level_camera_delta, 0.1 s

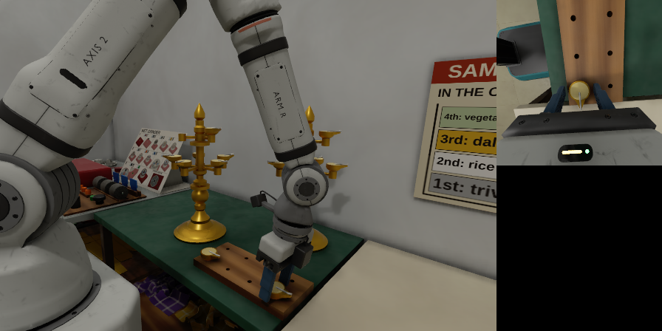R 62 328 460, -15 98 13, 66 0 75, 54. Camera 369, 1 20 98, 100 -3 0

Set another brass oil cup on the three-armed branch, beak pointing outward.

R500500500500500500473
